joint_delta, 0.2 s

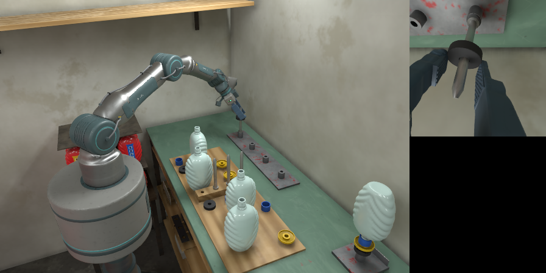R joints -32 65 54 -38 44 78, 784 353 150, 53 -16 -83, 36 93 5, 46. Torso joints 249. Base. Camera 66 -1010 867, 30 82 -49, 93 -37 -5

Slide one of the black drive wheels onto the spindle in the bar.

R500536493479476527491 B500500500
